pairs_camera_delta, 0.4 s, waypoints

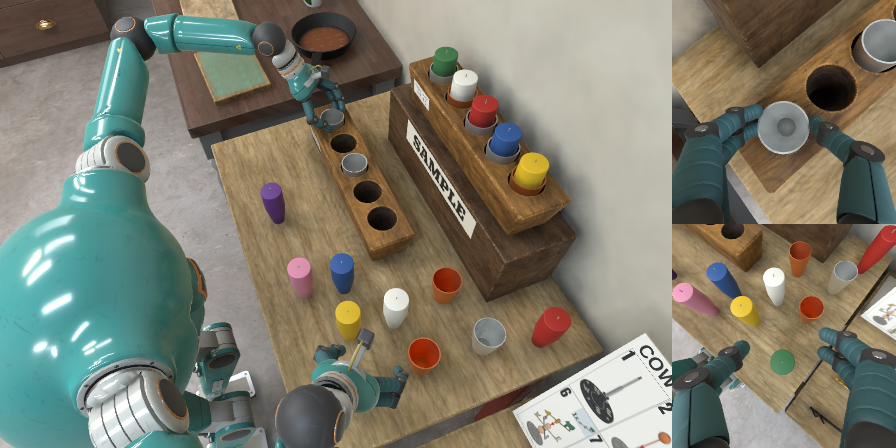R 46 215 733, 31 3 95, 88 37 -30, 76, tips 0 -47 146, 12 46 146, -12 46 146. L -9 -263 1172, 57 56 60, -38 83 -42, 50, tips 0 35 146, 12 -31 146, -12 -34 147. Base. Camera 934, -5 -55 -83

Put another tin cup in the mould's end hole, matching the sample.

R: position x=+39 y=-2 z=+37 rotation rx=-0.8 ry=+6.1 rz=+6.8 grip=+1 index index_x=+0 index_y=+0 index_z=+0 middle middle_x=+0 middle_y=+0 middle_z=+0 | L: position x=+3 y=-4 z=-20 rotation rx=+0.2 ry=+0.0 rz=+0.0 grip=+2 thumb thumb_x=+0 thumb_y=+2 thumb_z=+0 index index_x=+0 index_y=-2 index_z=+0 middle middle_x=+0 middle_y=-2 middle_z=+0
